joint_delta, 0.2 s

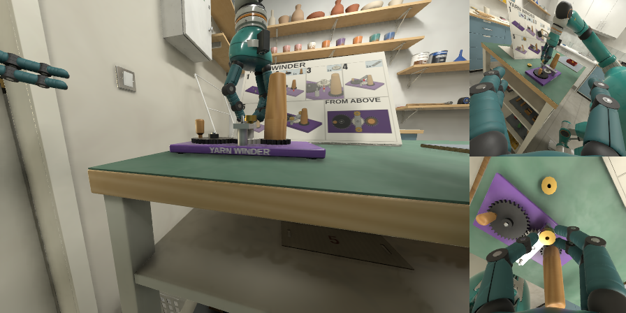R joints 141 45 -88 86 -67 90 -53, 517 -15 72, 0 -1 -100, 55 -84 1, 25, tips 0 -24 145, 12 18 146, -12 18 146. L joints 28 53 49 114 -48 82 -110, 407 315 156, 33 -94 -7, -88 -33 33, 126, tips 0 75 145, 12 -74 147, -12 -74 147. Torso joints 336. Base. Camera 182 4 43, 98 4 -18, 4 -100 0

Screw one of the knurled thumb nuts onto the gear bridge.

R481500528501484517226501t500502500i500503500m500503500 L500499500500500500500500 B500500500
